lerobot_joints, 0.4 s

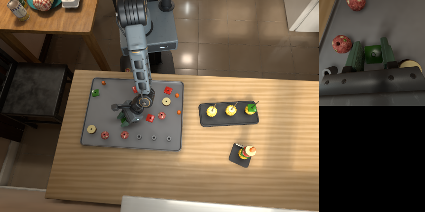R joints -1 45 103 -77 43 -45, 561 -121 879, 25 -67 -70, -94 -35 0, 34. Torso joints 522. Camera 882 50 1865, -35 1 -94, 12 99 -4
{"j1.pos": -0.6, "j2.pos": 45.4, "j3.pos": 103.4, "j4.pos": -76.9, "j5.pos": 43.4, "j6.pos": -44.8, "grip.pos": 36, "t1.pos": 522.3}

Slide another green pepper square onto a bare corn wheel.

{"j1.pos": -6.1, "j2.pos": 36.1, "j3.pos": 107.3, "j4.pos": -72.5, "j5.pos": 43.9, "j6.pos": -52.6, "grip.pos": 30, "t1.pos": 522.4}
